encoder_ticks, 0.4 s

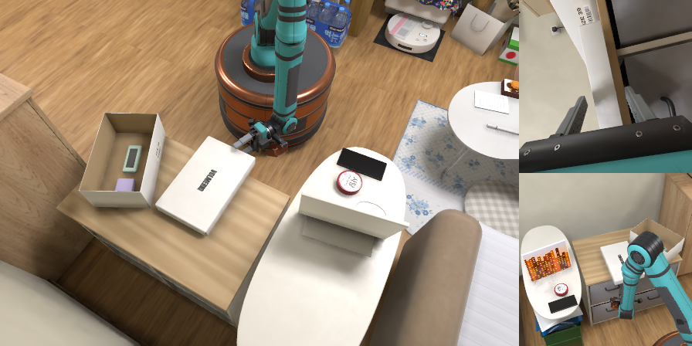R joints -35 34 143 57 -88 -93, 638 172 557, 93 -37 0, 0 0 -100, 63. Camera 1209 577 1580, -45 -24 -86, -48 88 0
1655,2438,3670,2691,1042,995,63

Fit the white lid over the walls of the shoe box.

1662,2438,3667,2683,1045,993,63
